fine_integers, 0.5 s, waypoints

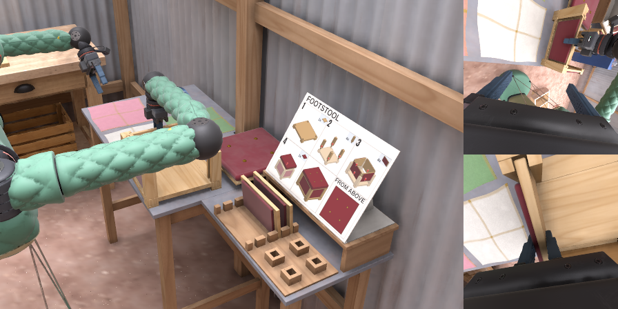R 676 189 125, 0 0 -100, -5 -100 0, 21. L 550 437 251, 13 -64 -76, -1 -77 64, 110. Base. Camera 69 -1431 1103, 42 74 -53, 87 -49 1
67573,18855,12543,-31370,842,-37,2064,54982,43726,25099,24374,470,1662,11000,0,0,0

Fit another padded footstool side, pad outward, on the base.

67600,18849,13518,-31366,846,-34,3364,55005,43724,25073,24377,469,1660,11000,1,2,0
